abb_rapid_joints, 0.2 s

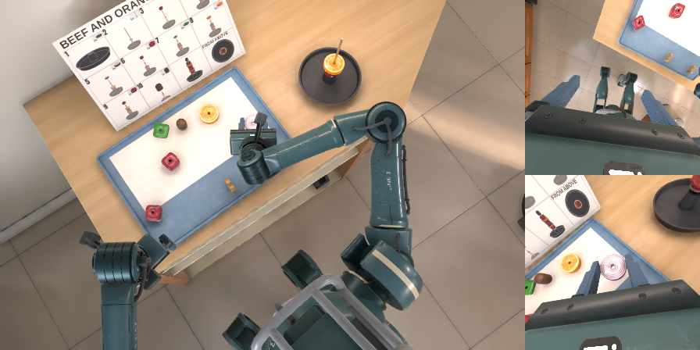R joints 111 47 -110 115 -123 98 110, 517 -291 925, 52 -52 -67, -70 -71 0, 44. L joints 156 20 -125 78 -32 101 -135, 399 121 1166, 0 0 -100, 0 -100 0, 110. Torso joints 260. Base. Camera 210 3 2153, 15 -17 -97, -73 -69 0
T_ROB_R: MoveAbsJ [111.4,46.7,-110.0,114.8,-123.0,97.6,110.1], vmax, fine, tool0;
T_ROB_R: g_MoveTo 44.3;
T_ROB_L: MoveAbsJ [155.5,19.6,-124.8,78.2,-31.6,100.8,-135.4], vmax, fine, tool0;
T_ROB_L: g_MoveTo 110.0;
Set_torso [259.7];
Set_base [0.0,0.0,0.0];

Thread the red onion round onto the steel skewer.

T_ROB_R: MoveAbsJ [117.4,52.9,-109.3,115.3,-120.5,97.8,102.2], vmax, fine, tool0;
T_ROB_R: g_MoveTo 40.4;
Set_base [-0.2,0.0,0.0];
